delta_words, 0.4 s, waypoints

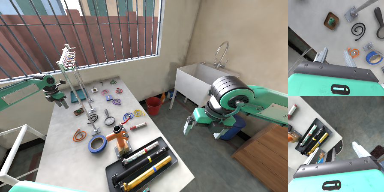R 234 364 210, 0 100 0, 99 0 -12, 110. L -579 487 493, 1 100 -1, 95 -1 -32, 54. Base. Camera 666, 0 63 78, 100 0 0

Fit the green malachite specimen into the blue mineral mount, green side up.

R right 0 tipaway 0 L left 13 down 101 away 106 cw 26 close 7 B500500500
